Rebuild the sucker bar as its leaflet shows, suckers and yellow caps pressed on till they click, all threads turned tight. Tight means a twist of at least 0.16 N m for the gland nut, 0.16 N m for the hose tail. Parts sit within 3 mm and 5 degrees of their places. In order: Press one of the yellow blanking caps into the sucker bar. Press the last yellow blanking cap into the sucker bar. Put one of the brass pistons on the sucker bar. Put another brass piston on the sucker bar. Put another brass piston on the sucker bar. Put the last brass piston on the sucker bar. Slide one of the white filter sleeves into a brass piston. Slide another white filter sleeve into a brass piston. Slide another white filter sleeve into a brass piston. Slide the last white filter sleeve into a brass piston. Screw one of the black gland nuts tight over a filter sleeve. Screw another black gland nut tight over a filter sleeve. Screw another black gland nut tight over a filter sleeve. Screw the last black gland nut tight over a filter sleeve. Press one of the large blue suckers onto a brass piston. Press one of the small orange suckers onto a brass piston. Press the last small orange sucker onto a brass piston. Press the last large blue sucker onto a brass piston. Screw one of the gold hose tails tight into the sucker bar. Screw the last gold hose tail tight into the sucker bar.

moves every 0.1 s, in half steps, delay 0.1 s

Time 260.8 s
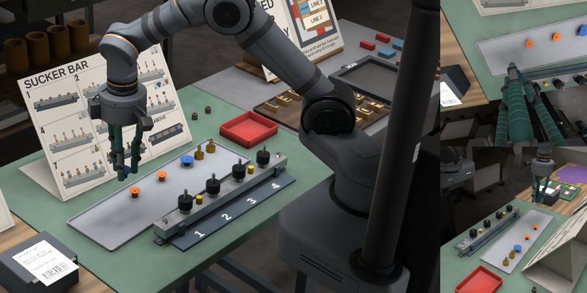C533 R460729584499600500516500599030e511630576

R609484484
R609498482
R603508483
R578514488
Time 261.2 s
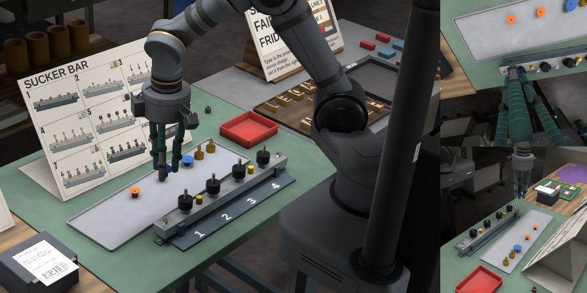C533 R483726580499600501515500599031e530619575

R546518492
R521516498
R506512499
R502510498
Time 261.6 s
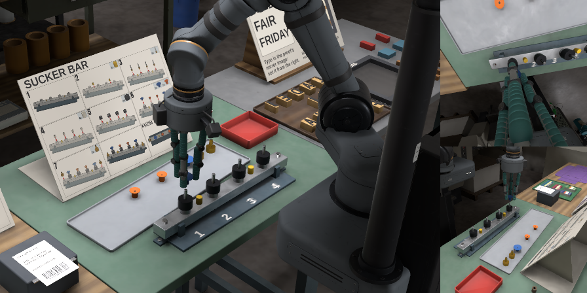C533 R492729578500600500515500599031e537616575

R500510500
R500508500
hold
hold
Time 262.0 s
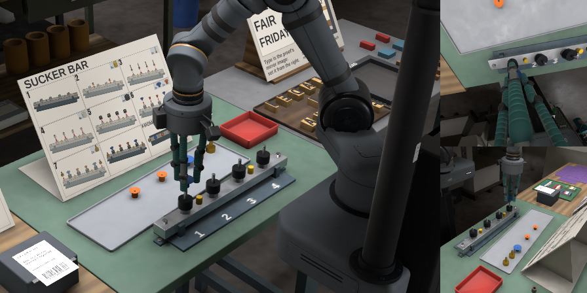C533 R492731578500600500516500599033e535617575

hold
R500502498
R500506498
R500506498500500500505
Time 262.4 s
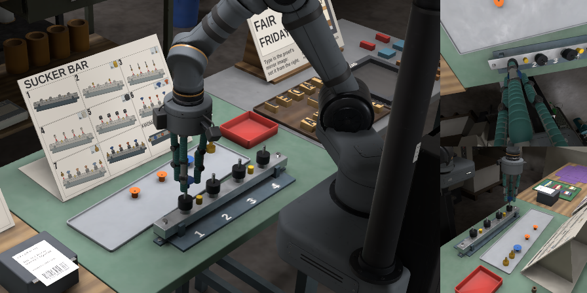C533 R492731578500600500516500599034e535617575

R500504498
R500508500
R500510500
R500508500
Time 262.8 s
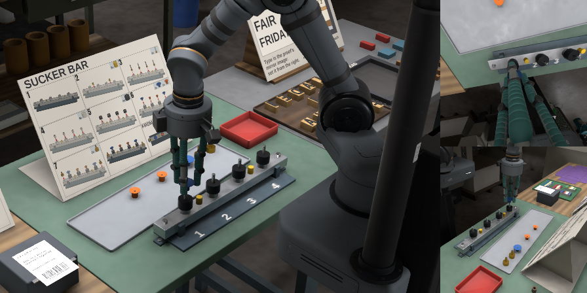C533 R492733578500600500516500599034e534618575

hold
hold
R500492500
R500482500
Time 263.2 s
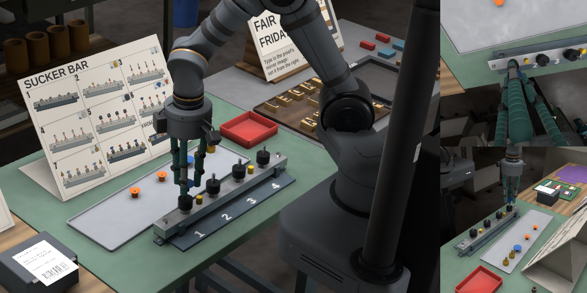C533 R492733577500600500516500599035e534618575

R500480500
R500486500
R498492500
hold
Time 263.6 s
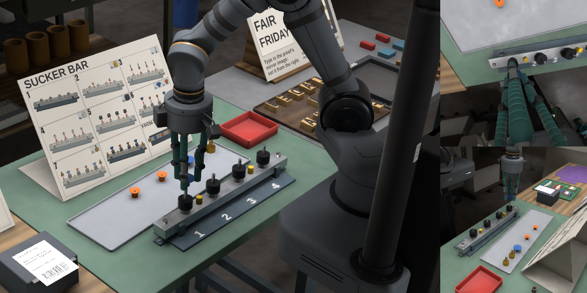C533 R492729577500600500516500599035e536617574

R500500500
hold
hold
R500502502498500498500
R498504502495500495500
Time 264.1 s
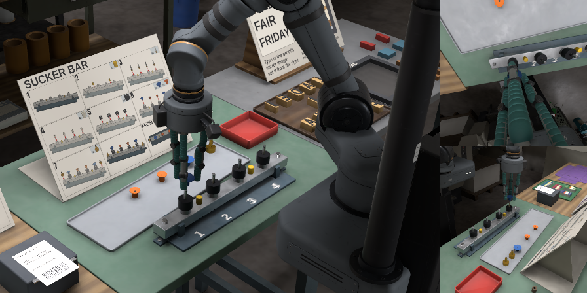C533 R492729577500600500516500599035e536616574

R498504502493500493500
R498504502495500493500
R500510502
R500516500
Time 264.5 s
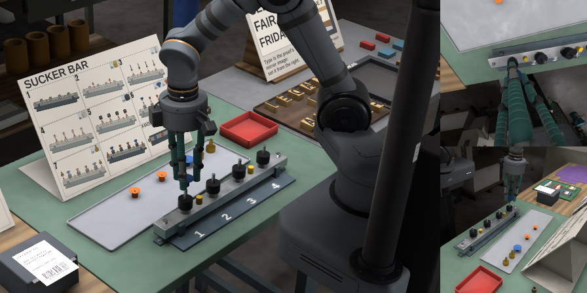C533 R492730578505600496516503599035e533618576

R502520500
R500520500
R500512500
hold
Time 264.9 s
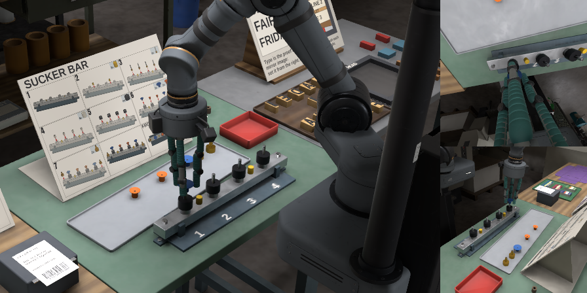C533 R492734578505600496516503599034e530620576

hold
R500500500500500500510
R500500500500500500507
hold
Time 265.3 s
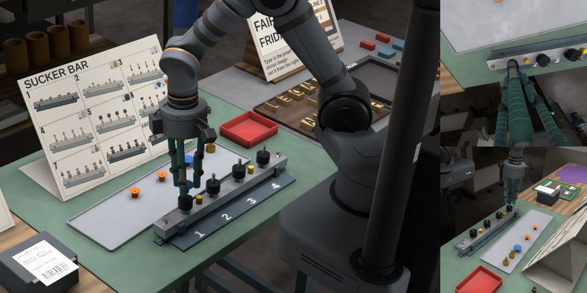C533 R492734578505600496516503599035e530620576

hold
hold
R500500502505500505500
R500502502508500510482
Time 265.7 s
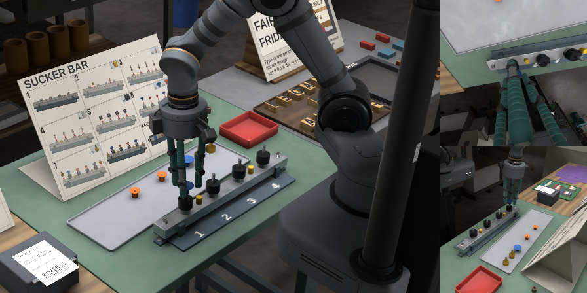C533 R492734578505600496516503599042e530620576

hold
R500500498501500504500
hold
R500500500
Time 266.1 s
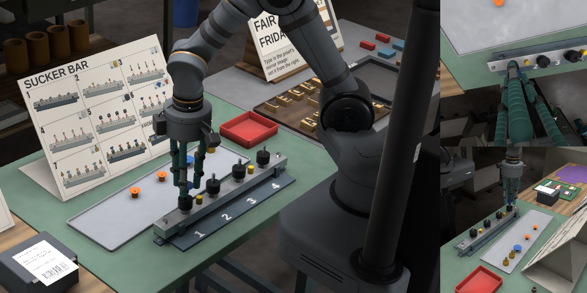C533 R492735578500600500516500599035e533619575

hold
hold
R500506500
R500514500
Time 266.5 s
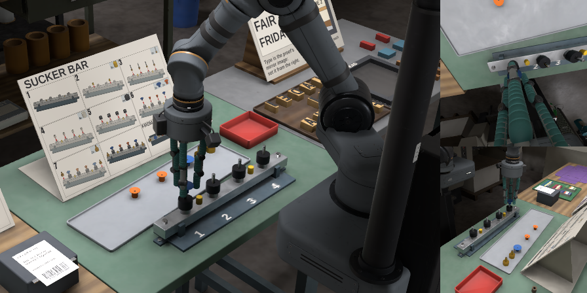C533 R492735578500600500516500599034e533618575

R500518500
R500524500
hold
hold
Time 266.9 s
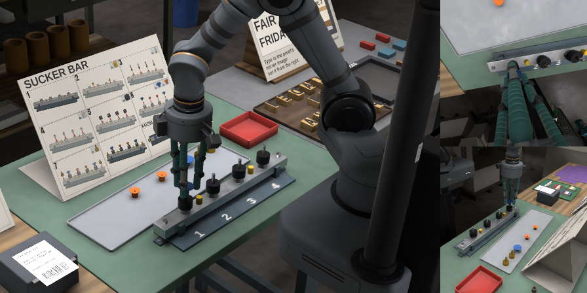C533 R492735578499600500516500599034e532619575

hold
R500516502
R500508502
R500500502
R500494502
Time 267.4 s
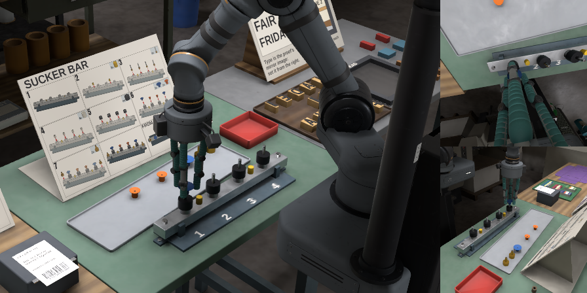C533 R492735578500600500516500599034e533619575

hold
R498494500
hold
hold
R498498500
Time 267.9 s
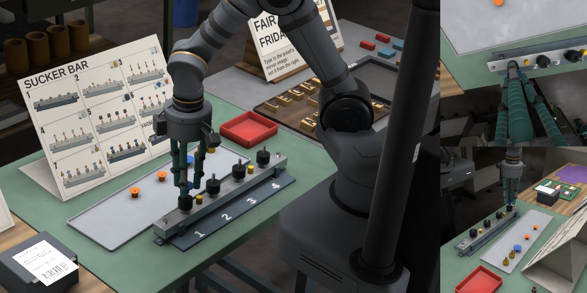C533 R492735578500600500516500599034e533619575

R498500500500500500513
hold
hold
R502502500
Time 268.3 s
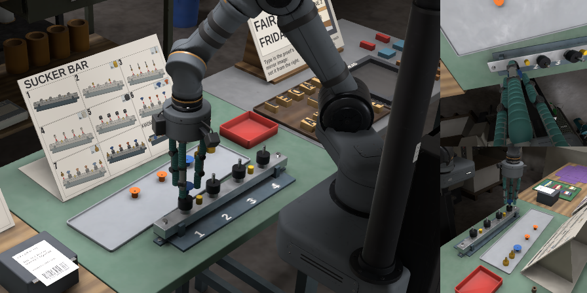C533 R492735578500600500516500599043e533619575

hold
hold
hold
R500484500
R495470505500500500492
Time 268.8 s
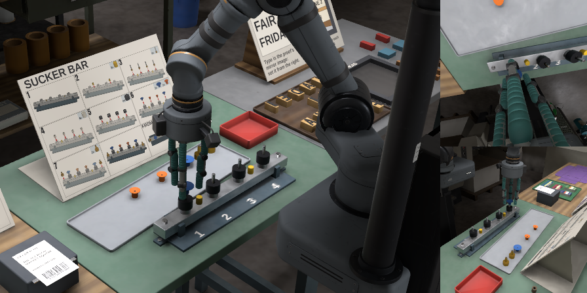C533 R492735578500600500516500599047e533619575

R469470525
R442478546
R426490559
R421500562
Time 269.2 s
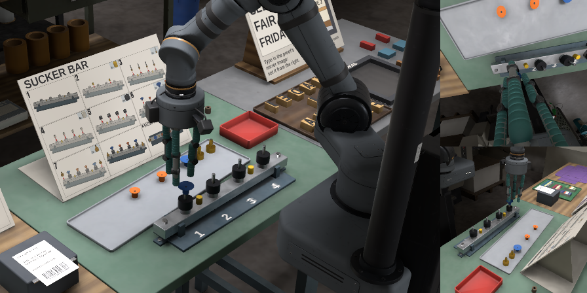C533 R486729583500600500516500599039e531619577

R423514563
R426528559
R433550554
R445568544
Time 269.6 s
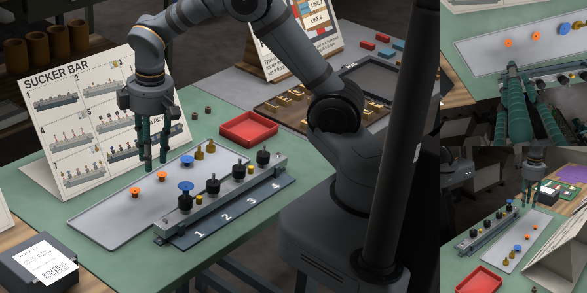C533 R470731597501600499516501599039e518627584

R464582530
R479586516
R491568506
R498544502
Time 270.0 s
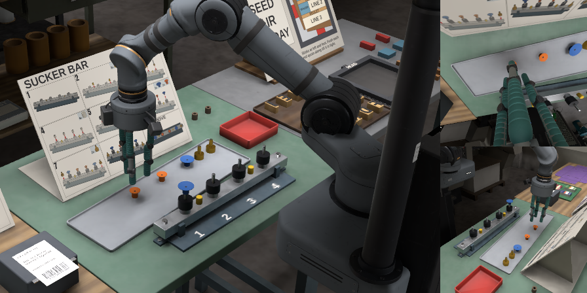C533 R462746604502600499516501599039e506640589

R500522500
hold
hold
hold
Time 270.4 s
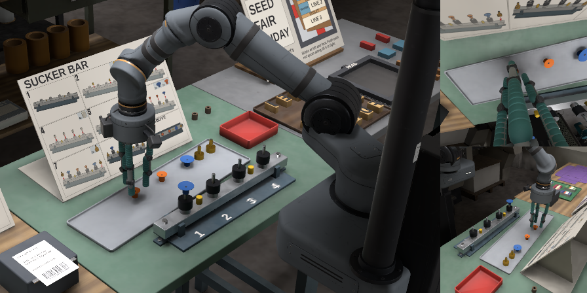C533 R461754604501600500516500599039e505644589

hold
R500508500e504512503
R500516498e502516502
R502518500e500510502
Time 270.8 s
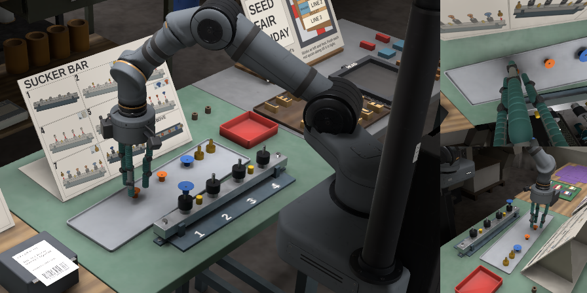C533 R461755604500600500516500599039e505644590

R500516500
R500510500
hold
hold
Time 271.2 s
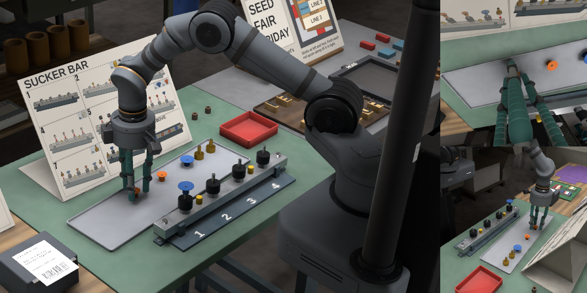C533 R461758604500600500516500599039e504647590

R500500500500500500484
hold
hold
hold
hold
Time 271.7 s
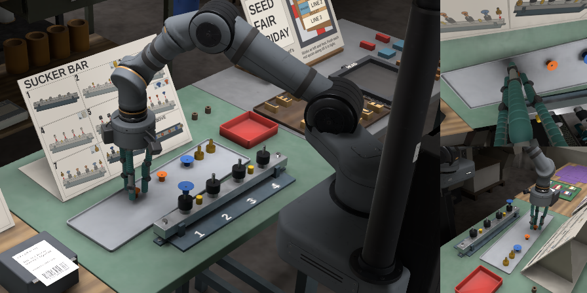C533 R461758604500600500516500599032e504647590

hold
R500500500500500500497
R500504500
R500506500
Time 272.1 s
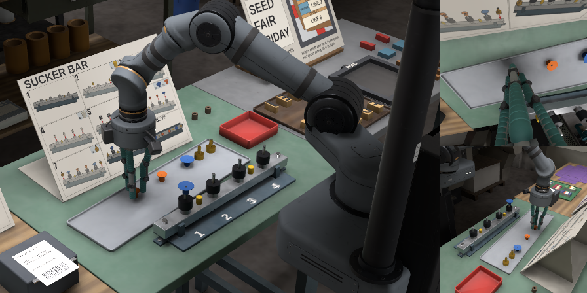C533 R461758604500600500516500599023e504647590

R500508500
hold
hold
R500492500
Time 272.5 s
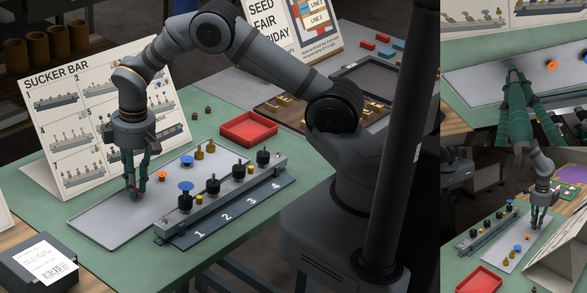C533 R461758604500600500516500599022e504647590

R502472498
R506440499
R513416498
R525406495
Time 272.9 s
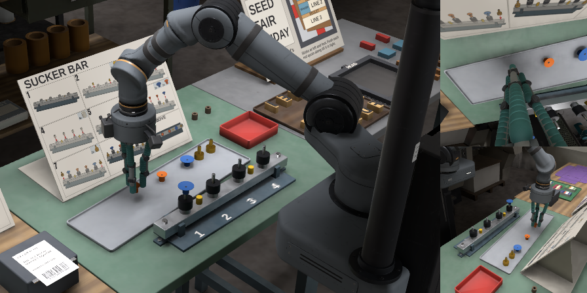C533 R462751604500600500516500599022e507642589

R538408493
R557420490
R572432487
R587452484
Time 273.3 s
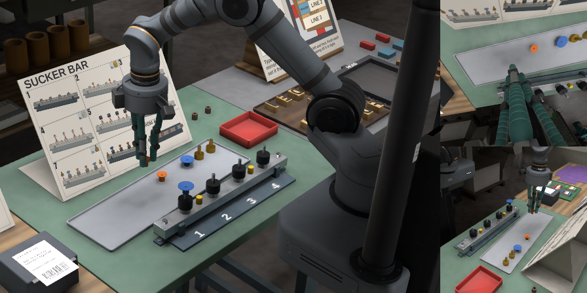C533 R470732602499600500516500599022e519628586

R597470482
R601486481
R601498483
R595508483
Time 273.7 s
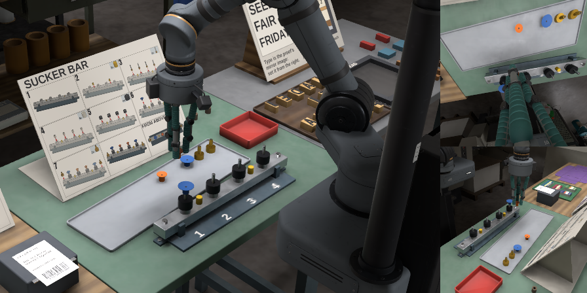C533 R489725598499600501515500599022e536618583

R582512485
R557514490
R528514493
R509514498
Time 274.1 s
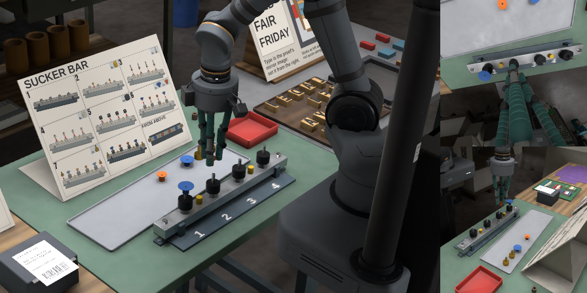C533 R506727595499600500516500599022e548613582

R502512500
R502510500
R500508500
R500506500500500500490
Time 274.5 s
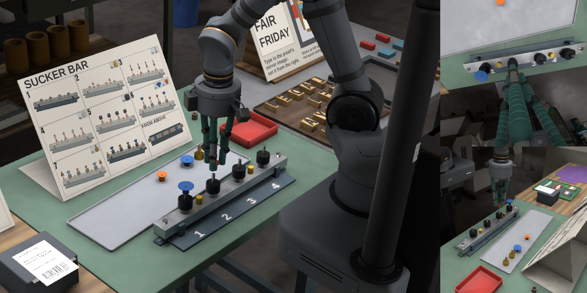C533 R507729595500600500516500599023e547614582

R500502500500500500497
R500500500
hold
R500500500500500500508
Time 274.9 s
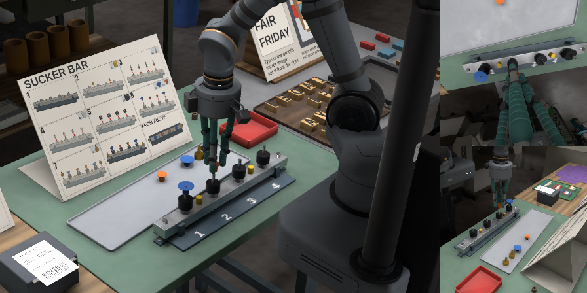C533 R507730595500600500516500599024e547614582

hold
hold
hold
R498508500
R498516500
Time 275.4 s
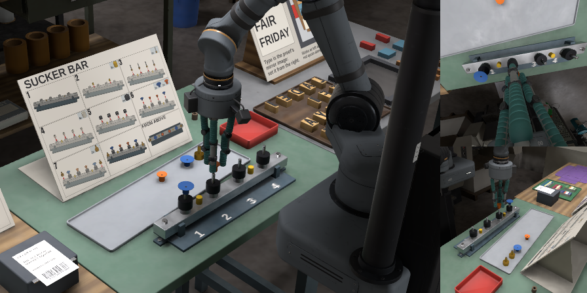C533 R507730595500600500516500599025e547614582

R498518500
R500516500
R500510500
R500504500
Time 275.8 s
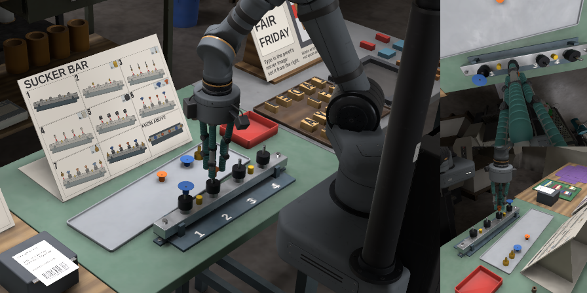C533 R507734595501600500516500599025e544616583

hold
hold
R500500500500500500490
hold
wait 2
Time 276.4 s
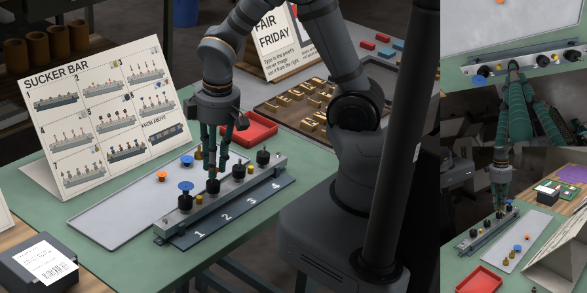C533 R507734595500600500516500599025e544616583

hold
hold
R500502500
R500508500
R500512500
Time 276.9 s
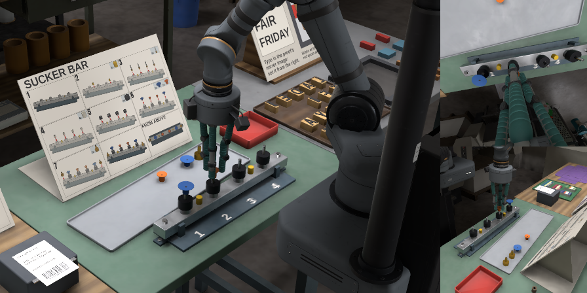C533 R507734595500600500516500599024e544616583

R500518500
R500520500
hold
hold
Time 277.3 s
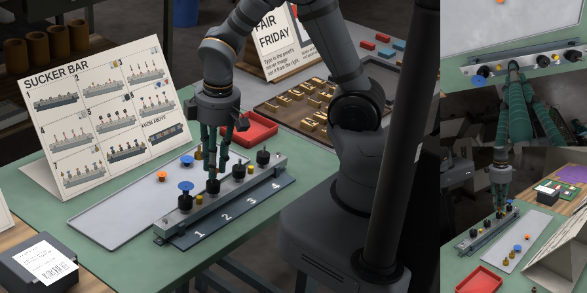C533 R507734594500600500516500599024e543616583

R500512502
R500506502
R500500502
R500494500
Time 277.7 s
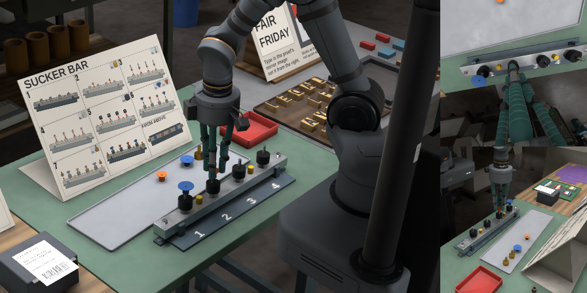C533 R507734595500600500516500599024e544616583

R500494500
hold
R500494500
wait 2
R500498500
R500500500502500500512
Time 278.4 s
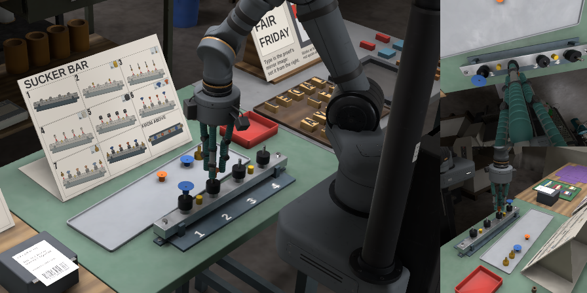C533 R507734595501600500516500599024e544616583

hold
R500500500500500500500
hold
hold
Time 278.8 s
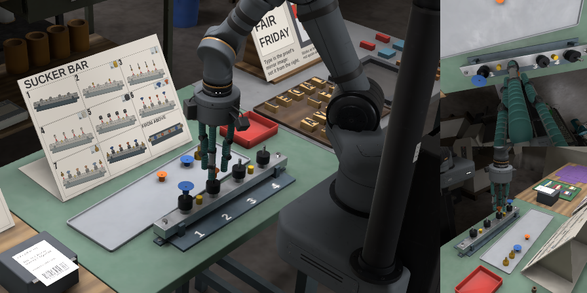C533 R507734595500600500516500599036e544616583

hold
R500486500
R493472505
R468468527500500500503
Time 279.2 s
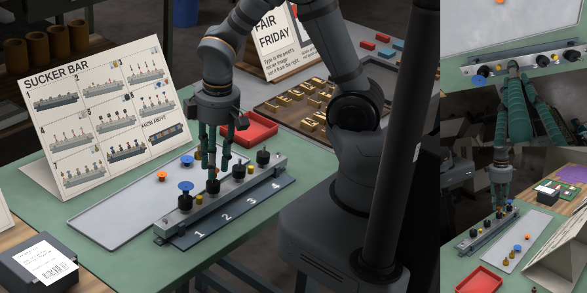C533 R507733595500600500516500599036e545615583

R442476548
R425490563
R420502566
R422516567
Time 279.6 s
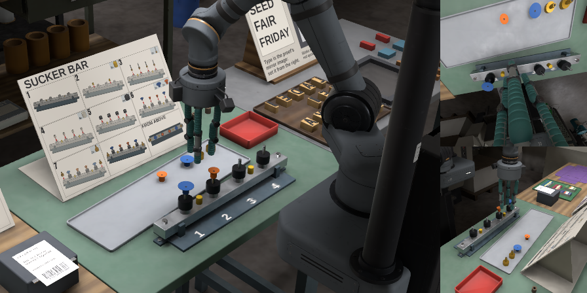C533 R497728604500600500516500599039e540618587

R427530563
R434550557e440560537
R444570546
R463584532
